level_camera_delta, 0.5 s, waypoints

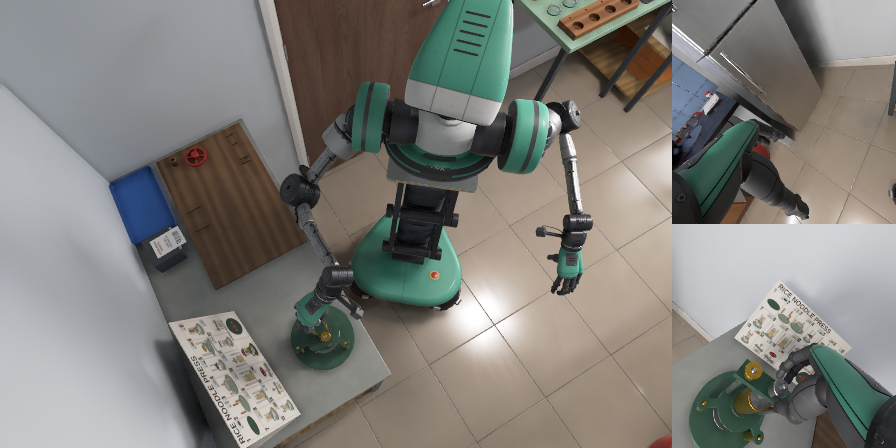R -130 1323 253, -1 100 0, -78 -1 -63, 24, tips 14 27 124, 24 66 125, 6 66 124, -9 41 57, -22 40 52. L 632 1489 430, 0 100 2, 1 -2 100, 96, tips 15 12 123, 21 -101 126, 4 -106 126, -13 -107 122, -28 -104 102. Base. Camera 1609, -5 92 39, 100 5 0

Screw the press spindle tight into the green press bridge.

R498498501501377499504t501499500i500502500m500502500r500500500l501500500 L499499500500500500500t500500500i500496499m500500500l500500500 B500500500
